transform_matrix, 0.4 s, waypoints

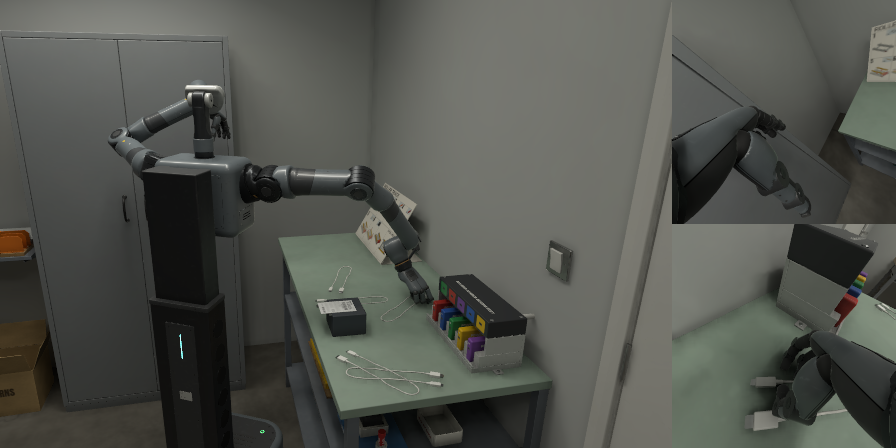R 294 -709 862, 32 -13 -94, -72 -68 -15, 11, tips 17 28 108, 26 66 111, 6 44 75, -13 40 67. L 521 208 1385, 0 0 -100, -100 0 0, 96, tips 17 13 122, 29 -106 123, 6 -107 125, -18 -107 121. Base. Camera -1366 -861 1668, 92 27 -30, 28 -96 1
right matrix: 0.616 -0.720 0.319 0.294 -0.724 -0.677 -0.130 -0.709 0.310 -0.151 -0.939 0.862; gripper: 0.011; thumb: 0.017 0.028 0.108; index: 0.026 0.066 0.111; middle: 0.006 0.044 0.075; ring: -0.013 0.040 0.067
left matrix: 0.000 -1.000 -0.001 0.521 -1.000 0.000 -0.001 0.208 0.001 0.001 -1.000 1.385; gripper: 0.096; thumb: 0.017 0.013 0.122; index: 0.029 -0.106 0.123; middle: 0.006 -0.107 0.125; ring: -0.018 -0.107 0.121
base: 0.000 0.000 0.000

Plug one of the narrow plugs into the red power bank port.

right matrix: 0.615 -0.720 0.321 0.294 -0.727 -0.676 -0.123 -0.709 0.306 -0.158 -0.939 0.859; gripper: 0.006; thumb: 0.017 0.032 0.108; index: 0.025 0.061 0.110; ring: -0.013 0.040 0.066
left matrix: 0.000 -1.000 -0.001 0.520 -1.000 0.000 0.000 0.207 0.000 0.001 -1.000 1.385
